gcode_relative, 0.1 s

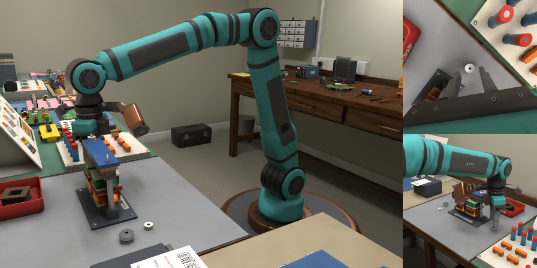R 756 -173 49, 0 0 -100, -79 -62 0, 42. Base. Camera 1139 605 390, -68 -67 -31, -70 71 1

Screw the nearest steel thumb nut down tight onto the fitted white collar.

G91 G1 X-0.6 Y-0.6 Z-8.5
